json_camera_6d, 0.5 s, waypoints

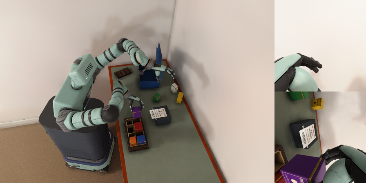R -4 123 1236, 11 97 19, 98 -14 14, 47, tips 14 9 105, 20 69 105, 6 69 105. L 166 -71 1066, 42 76 50, -89 25 37, 75, tips 13 4 105, 20 -83 106, 6 -82 105. Base. Camera 1956, 0 -66 -75
{"right": {"position": [-0.004, 0.123, 1.236], "rotation": [-0.166, -0.173, 0.971, 0.980, -0.141, 0.142], "gripper": 0.047, "thumb": [0.014, 0.009, 0.105], "index": [0.020, 0.069, 0.105], "middle": [0.006, 0.069, 0.105]}, "left": {"position": [0.166, -0.071, 1.066], "rotation": [-0.156, 0.605, -0.781, -0.893, 0.251, 0.373], "gripper": 0.075, "thumb": [0.013, 0.004, 0.105], "index": [0.020, -0.083, 0.106], "middle": [0.006, -0.082, 0.105]}, "base": [0.000, 0.000, 0.000]}

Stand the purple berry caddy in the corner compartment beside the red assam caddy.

{"right": {"position": [-0.003, 0.140, 1.257], "rotation": [-0.153, -0.183, 0.971, 0.983, -0.129, 0.131], "gripper": 0.032, "thumb": [0.014, 0.034, 0.100], "index": [0.019, 0.056, 0.103], "middle": [0.005, 0.057, 0.102]}, "left": {"position": [0.169, -0.078, 1.063], "rotation": [-0.131, 0.600, -0.789, -0.889, 0.282, 0.361], "gripper": 0.074, "thumb": [0.013, 0.004, 0.105], "index": [0.020, -0.082, 0.106], "middle": [0.006, -0.083, 0.105]}, "base": [0.000, 0.000, 0.000]}
